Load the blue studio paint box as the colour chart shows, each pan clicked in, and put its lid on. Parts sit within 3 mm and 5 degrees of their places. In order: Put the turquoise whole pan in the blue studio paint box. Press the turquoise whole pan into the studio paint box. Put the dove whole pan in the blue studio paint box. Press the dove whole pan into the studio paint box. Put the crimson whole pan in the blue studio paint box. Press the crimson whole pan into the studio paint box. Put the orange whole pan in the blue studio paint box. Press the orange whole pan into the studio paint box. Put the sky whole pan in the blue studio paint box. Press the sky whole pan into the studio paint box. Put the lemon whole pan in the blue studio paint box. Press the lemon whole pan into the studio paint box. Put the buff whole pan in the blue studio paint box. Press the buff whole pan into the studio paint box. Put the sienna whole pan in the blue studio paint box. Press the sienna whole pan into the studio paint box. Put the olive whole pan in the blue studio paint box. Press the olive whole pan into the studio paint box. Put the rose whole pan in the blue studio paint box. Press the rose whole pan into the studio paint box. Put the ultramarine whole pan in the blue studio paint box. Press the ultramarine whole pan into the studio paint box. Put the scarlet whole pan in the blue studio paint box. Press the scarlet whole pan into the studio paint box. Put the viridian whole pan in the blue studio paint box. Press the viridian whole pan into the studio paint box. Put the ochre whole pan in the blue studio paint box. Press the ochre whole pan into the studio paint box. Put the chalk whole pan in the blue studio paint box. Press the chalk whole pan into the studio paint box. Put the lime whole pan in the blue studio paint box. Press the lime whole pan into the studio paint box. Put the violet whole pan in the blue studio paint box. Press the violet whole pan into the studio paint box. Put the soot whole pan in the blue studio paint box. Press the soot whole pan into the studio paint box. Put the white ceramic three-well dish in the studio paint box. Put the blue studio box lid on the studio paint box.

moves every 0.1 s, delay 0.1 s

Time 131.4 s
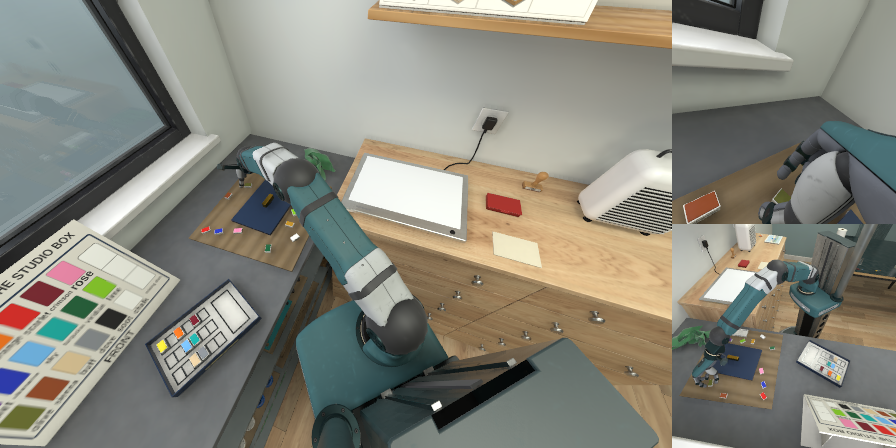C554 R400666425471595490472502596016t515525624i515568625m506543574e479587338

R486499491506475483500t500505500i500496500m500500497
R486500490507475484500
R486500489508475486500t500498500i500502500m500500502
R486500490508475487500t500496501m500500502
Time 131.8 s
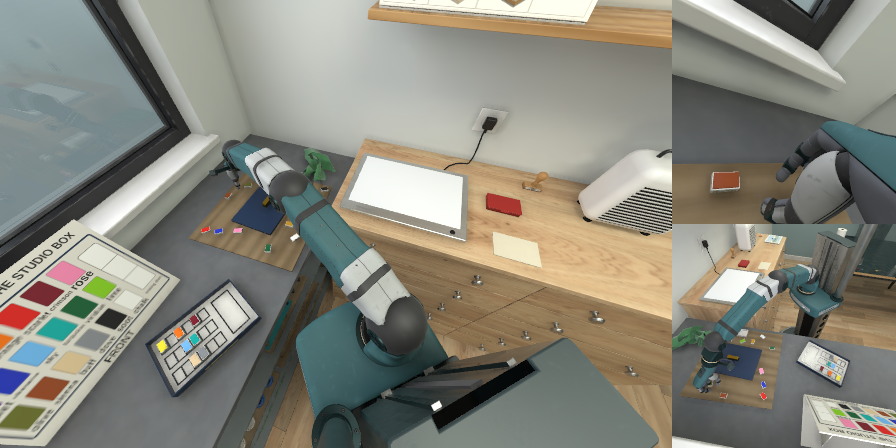C554 R396666421497600493441504581011t515528624i516566625m506543571e475596338

R486499489509474488500
R487500488511474489500m500500501
R488500488512474490500
R488500488513474491500
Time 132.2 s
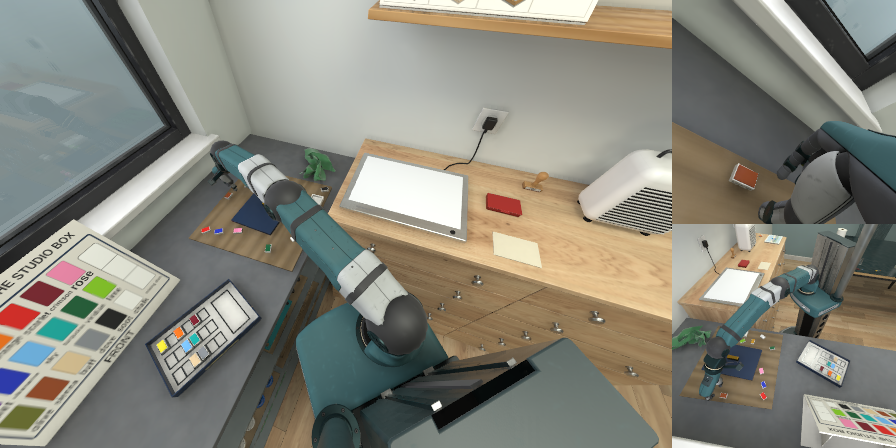C554 R392666418512599508419505558017t515524625i516569625m506543574e472599337

R489501489513476492500
R494500492508485495500
R498500496503494498500
hold
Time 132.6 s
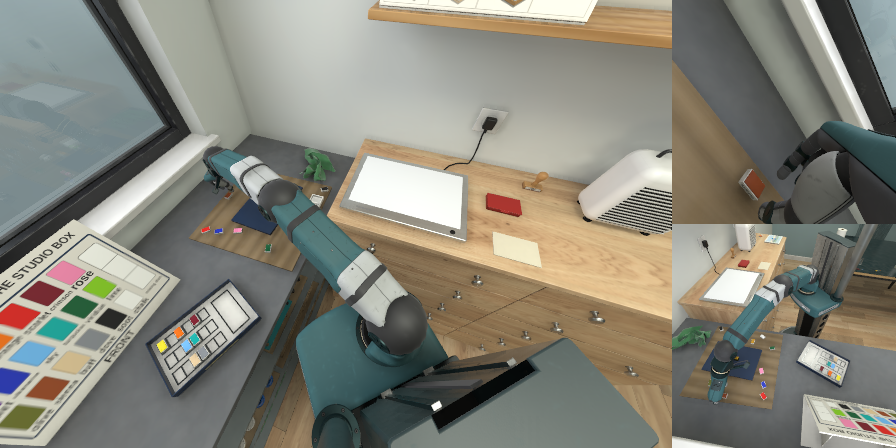C554 R389666415517595526407507535017t515524625i516569625m506543574e470596334

hold
R498506495
R497513491500499500500
R498517492
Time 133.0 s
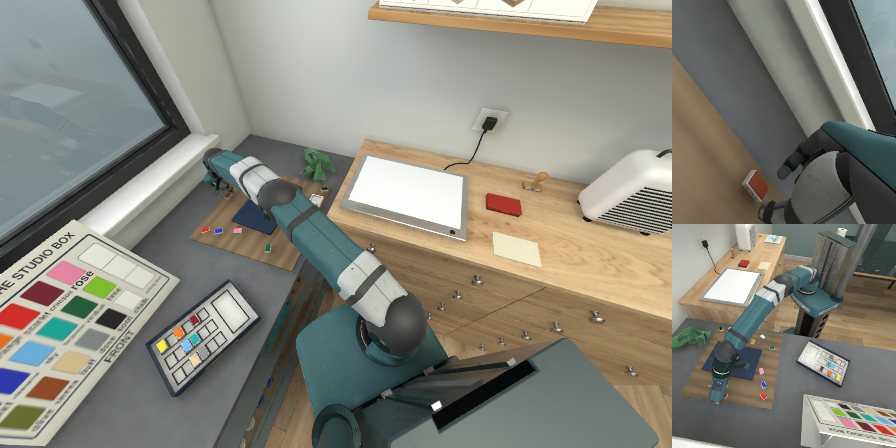C554 R388669413517595526406507535017t515524625i516569625m506543574e469596333

R499515496t500507500i499496501
R500509499i500491501
Ri500496500
R500500500i500496499
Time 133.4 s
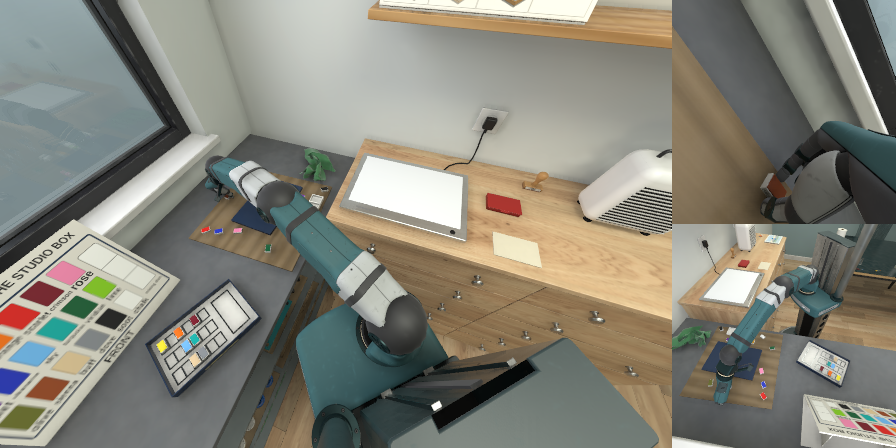C554 R388673412516595526406507534010t515529625i515565626m506543574e469597333

R500500500501498500500t500503499i500497499m500500499
R500501498508490498500
R501501496517481496500
R502502495523476496500t500501500m500500499
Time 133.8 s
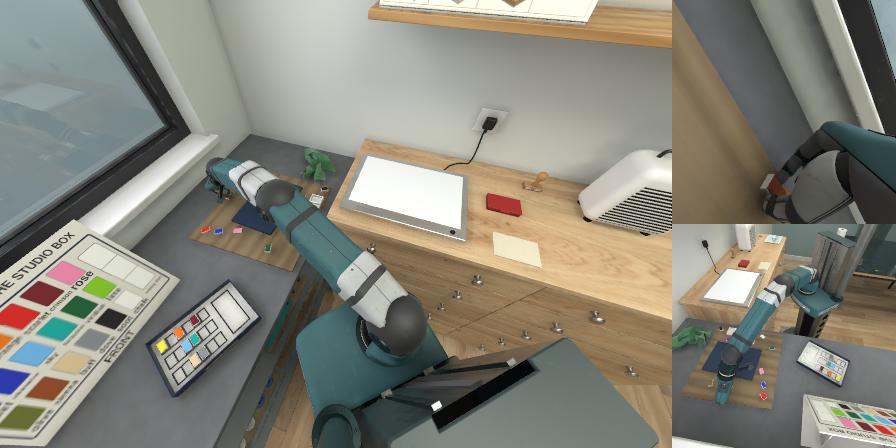C554 R388673412515593534404506526007t515531624i515563625m506543573e469595332

R502502495525477497500
R502503495527479498500
R503504496527482500500
R502503497518489500500t500501500i500499500
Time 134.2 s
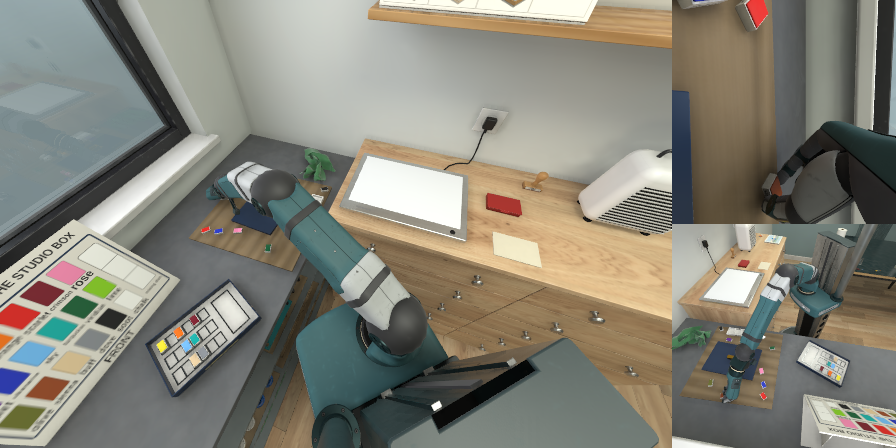C554 R388674411503573568400506497007t515531625i515562625m506543573e470585329

Rt500499500i500501500
Rt500497500i500504500
Rt500496500i500505500
hold
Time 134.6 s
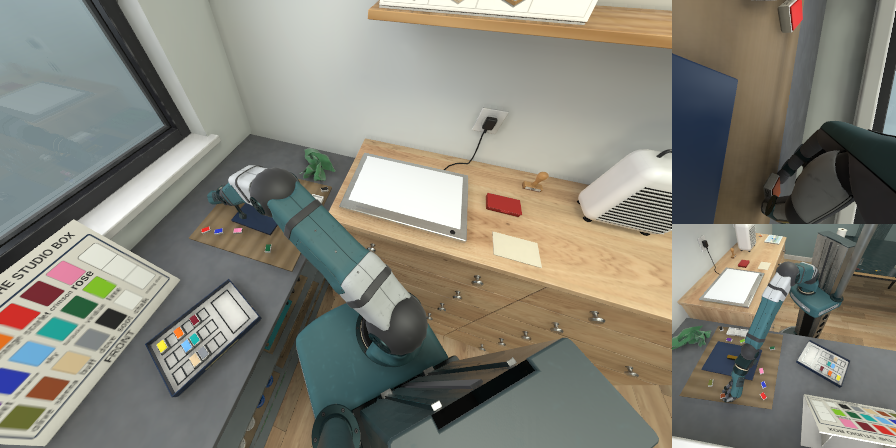C554 R388674411498565576401507491010t515529625i515564625m506543573e471583328

Rm500500501
hold
R500499501498501500500t501495500i500504500
R500493502489506500500t501492500i500507500
R499488503479513500500t500493500
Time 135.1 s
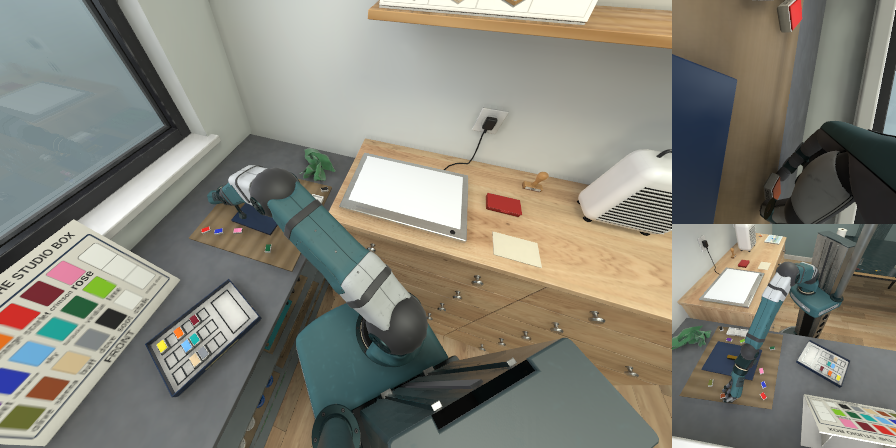C554 R388674411499567574401507492016t515525625i515569626m506543574e471583329

R498487504475518501500m500500501
R499491504475520502500
R500493504477522504500
R501494503478524506500
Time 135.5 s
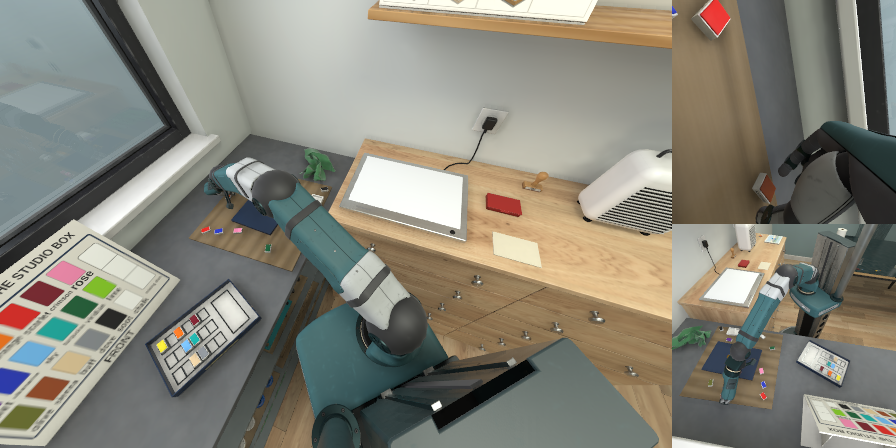C554 R388670412513588546401506515024t515519625i515574626m506543574e470588331

R501496502480525507500
R501496503482526508500
R502497503484526510500
R503497502485527511500
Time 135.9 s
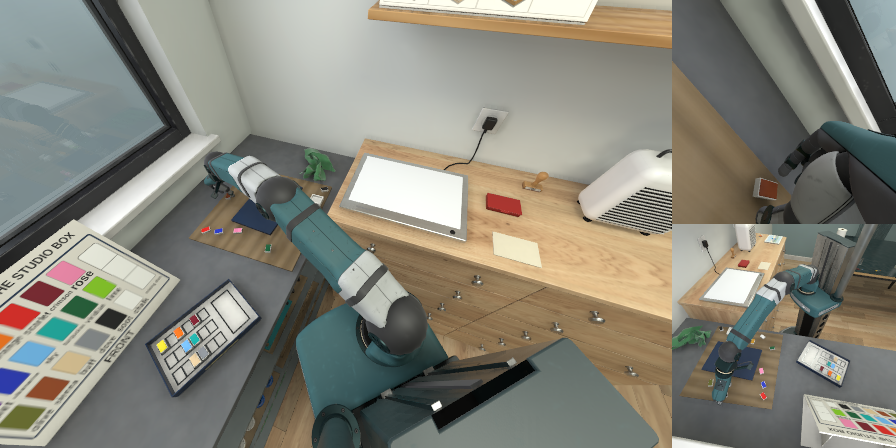C554 R388669411514597518410505544025t515519625i515575626m506543575e470593333

R504498501487527512500
R504498501488527513500
R505499501489526514500
R505498501490526515500
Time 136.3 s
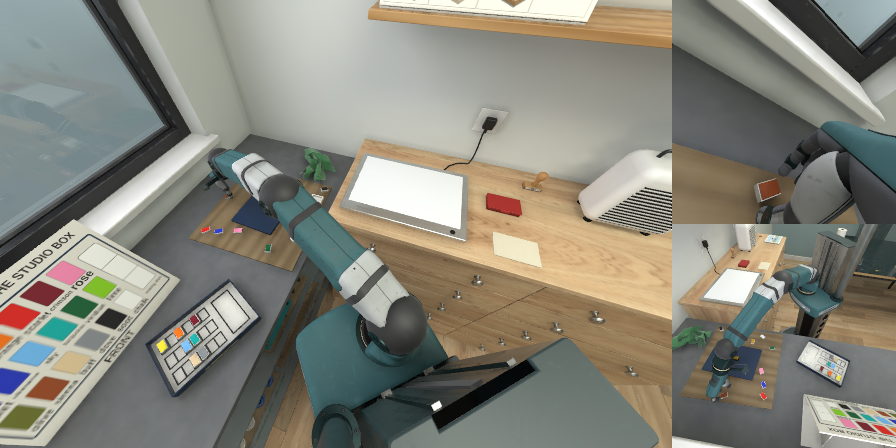C554 R389668411500600496432503574025t515519625i515575626m506543575e472592334

R506499500491526517500
R506499499492525519500
R507500499494524521500
R507500499495523522500
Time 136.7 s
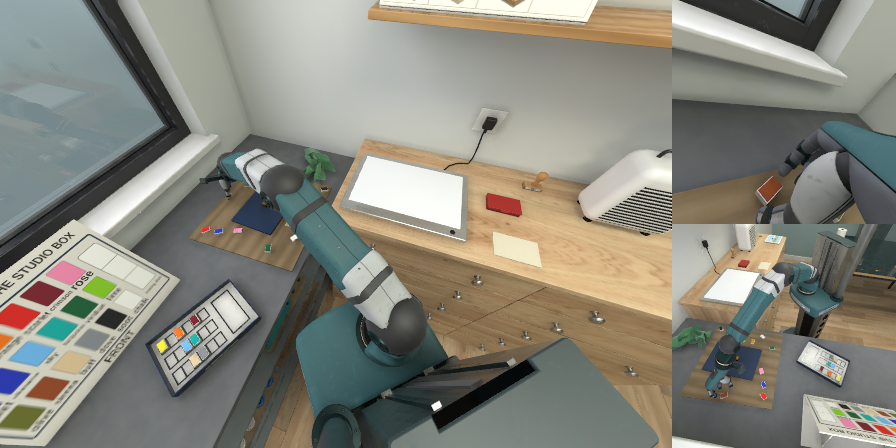C554 R390668411473596488463502593025t515519625i515575626m506543575e475584333

R507501498496521524500
R506502497497518524500
R504501498498511516500
hold
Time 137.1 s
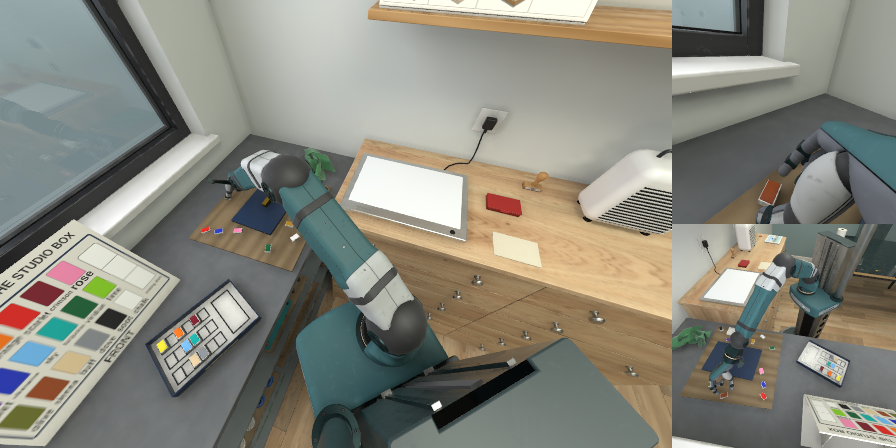C554 R392667410441581495491500600025t515519625i515575626m506543575e477577331

hold
R500500500500500500500
hold
R499501501500499499500
R494506505501497496500
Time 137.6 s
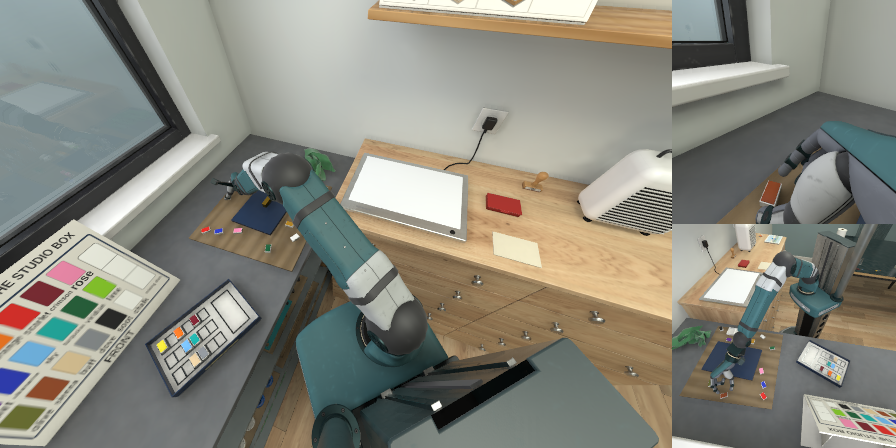C554 R392667410436577497495500600025t515519625i515575626m506543575e478577331

R490512509501495493500
R491516507500496494500
R496515503500498497500
R500509500
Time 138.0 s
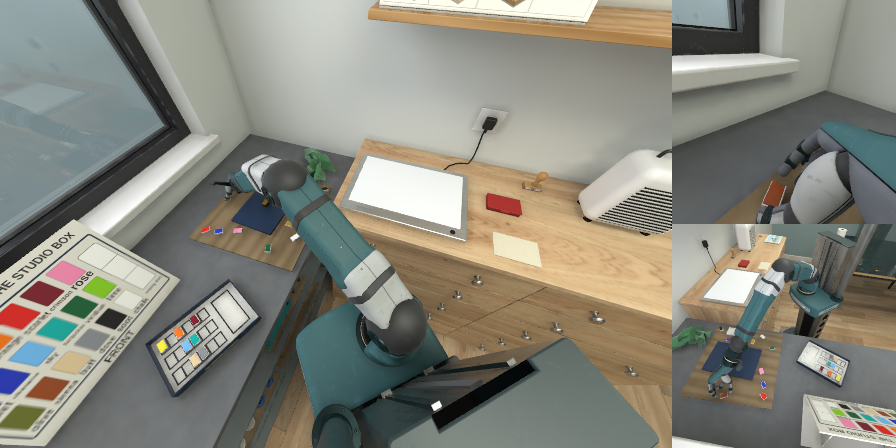C554 R389672412442581494491500600025t515519625i515575626m506543575e476583333

R501504500
hold
Rt500507500i500494500
hold
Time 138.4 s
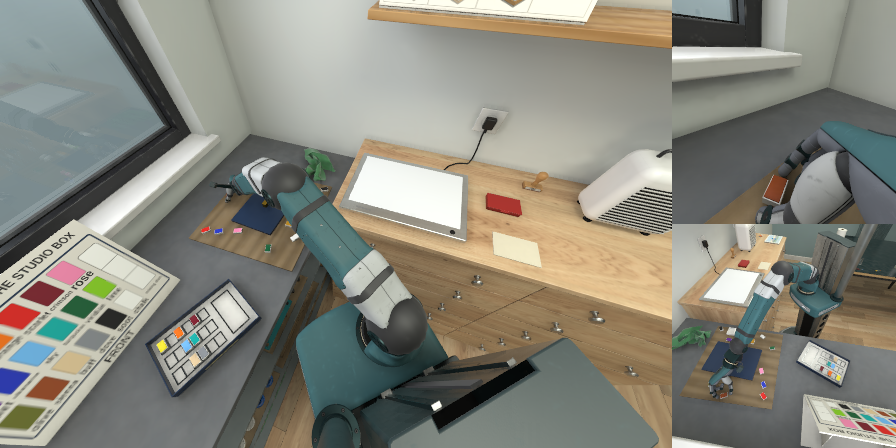C554 R389674413443582494490500600024t515519625i515574626m506543575e475584333

Ri500494500
Rt499502499i500498499
Rt499506499i500494499m500500499
Rt500508498i501493498m500500497
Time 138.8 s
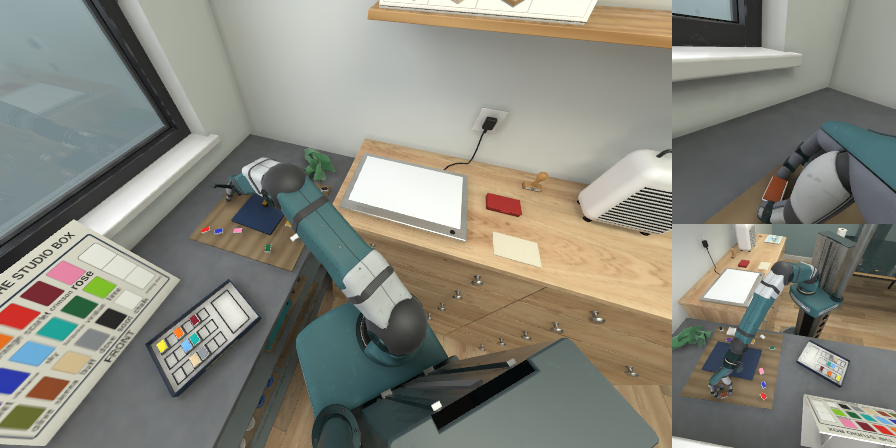C554 R389674412443582494490500600017t516524625i515568625m507543575e475584333

R500499501
R500494501t499506499i500496499m500500497
R500487501t499504500i500497500m500500497
R501482500m500500497
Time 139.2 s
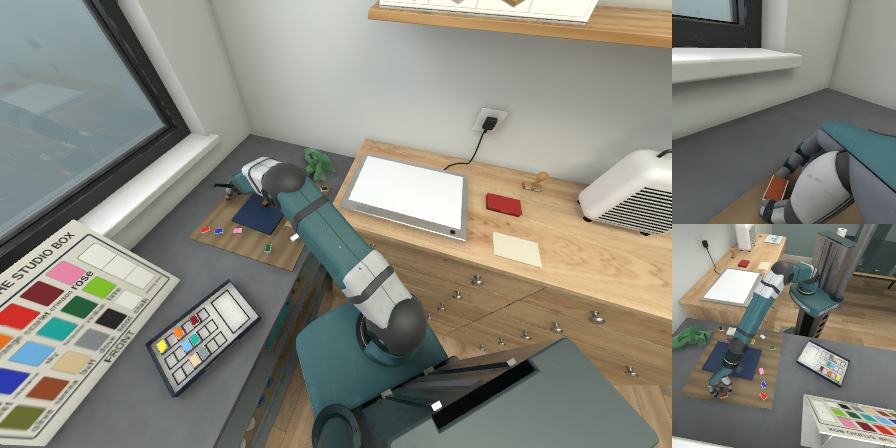C554 R389672413443582494490500600014t515526624i515567625m507543571e475584333

R501483500m500500497
R500489500t501503499
hold
hold
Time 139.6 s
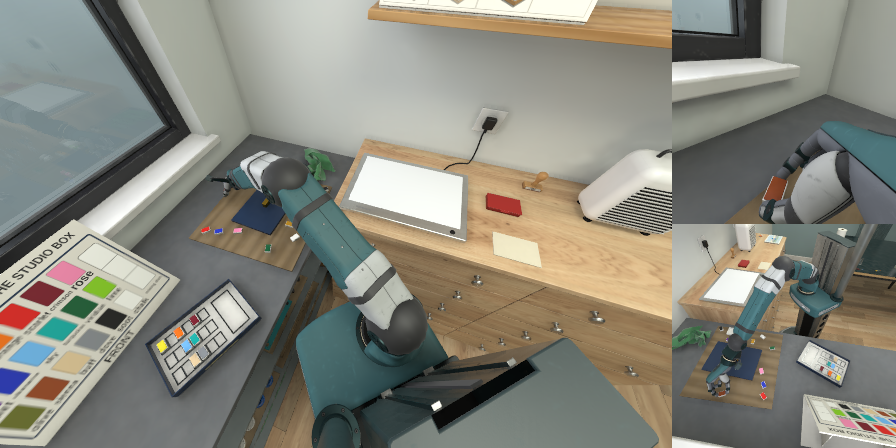C554 R389667413443582494490500600015t515525625i515567626m507543568e476580332

hold
B499500500
B491500500
B477500500
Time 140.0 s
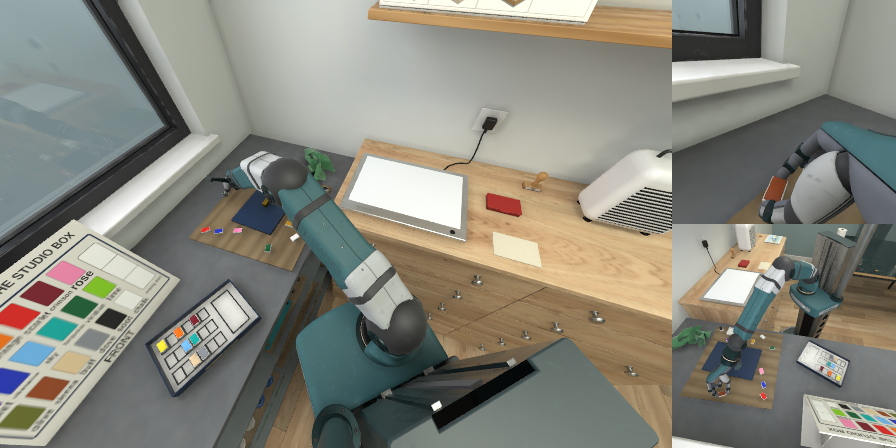C554 R389667412443582494490500600015t516525624i515567626m507543568e477580331

B465500500
B465500500
B476500500
hold
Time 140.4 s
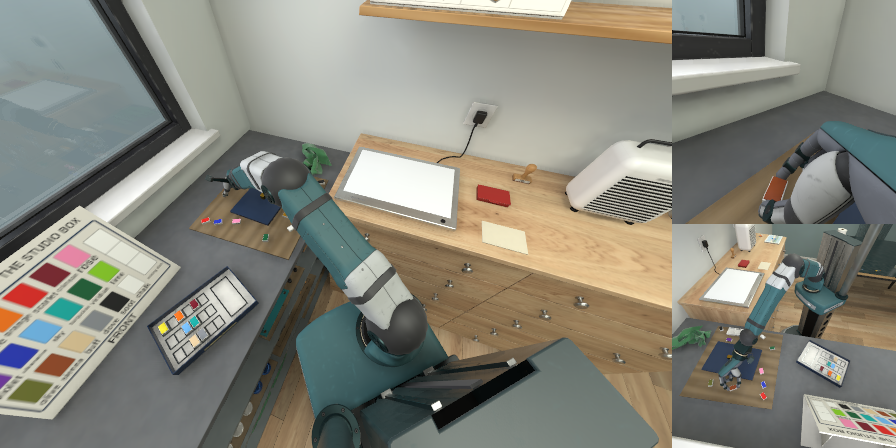C554 R389666413443582494490500600015t516525624i515567626m507543568e475580334

hold
hold
hold
hold
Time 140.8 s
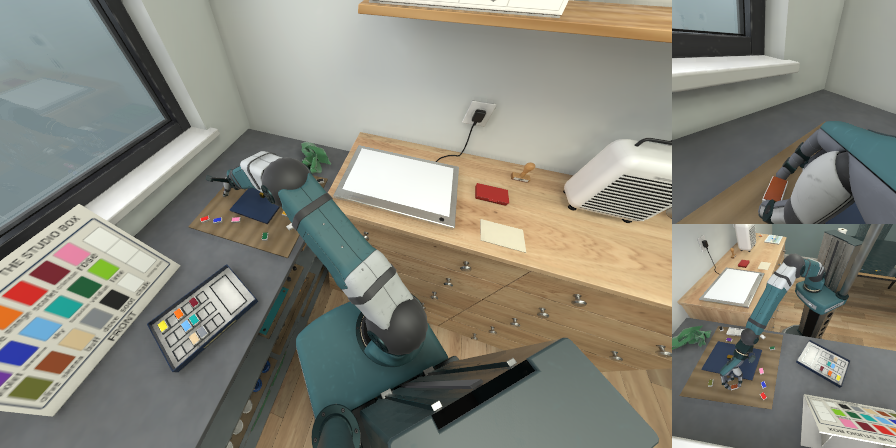C554 R389667413443582494490500600015t516525624i515567626m507543568e476580332

hold
R501495490500499500500
R502491477500498501500
R503491459500497501500
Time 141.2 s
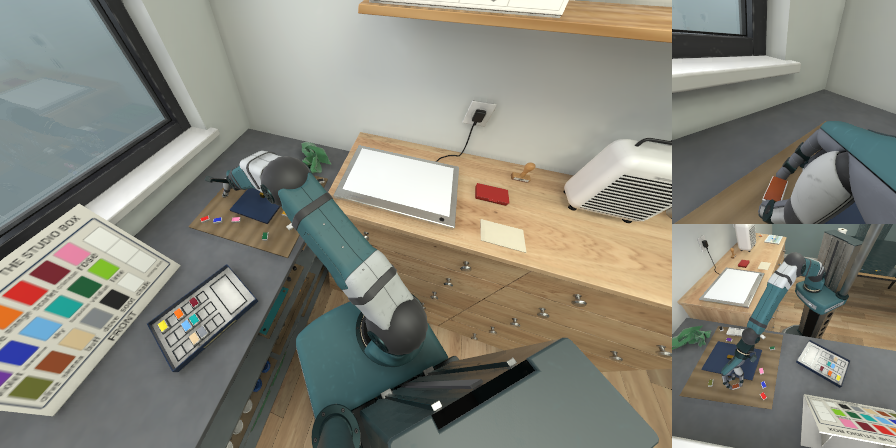C554 R389665408442581494489500599015t516525624i515567626m507543568e477577330

R504496446500495501500
R505498437499494501500
R505499433499494501500
R504500432499493502500t501505499i500495499
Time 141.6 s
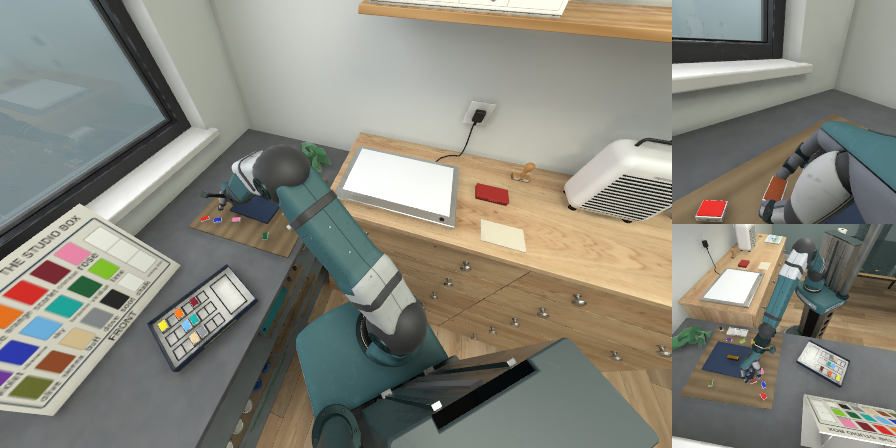C554 R391664385441580489482500598015t516525624i515567626m507543568e479564320

R503501431499492502500t501506499i500494498m500501499
R503501431499492501500t501507499i501493498
R503500431499491501500m500501498
R503500431499491501500m500500498
